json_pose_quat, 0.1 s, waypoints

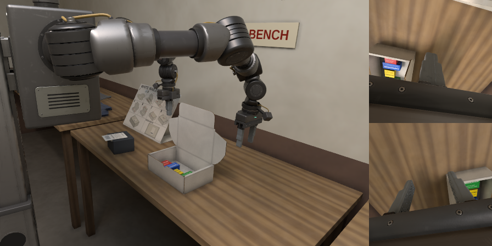R 659 -194 210, 0 7 -100, -99 -16 -1, 62. L 584 269 209, 1 -7 -100, 99 16 0, 0. Base. Camera -41 -848 583, 51 80 -32, 85 -53 4
{"right": {"position": [0.659, -0.194, 0.210], "rotation": [0.025, -0.762, 0.646, 0.024], "gripper": 0.062}, "left": {"position": [0.584, 0.269, 0.209], "rotation": [0.025, 0.648, 0.760, -0.023], "gripper": 0.000}, "base": [0.000, 0.000, 0.000]}

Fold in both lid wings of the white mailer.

{"right": {"position": [0.659, -0.194, 0.150], "rotation": [0.023, -0.762, 0.647, 0.027]}, "left": {"position": [0.584, 0.269, 0.159], "rotation": [0.026, 0.647, 0.762, -0.023], "gripper": 0.001}}
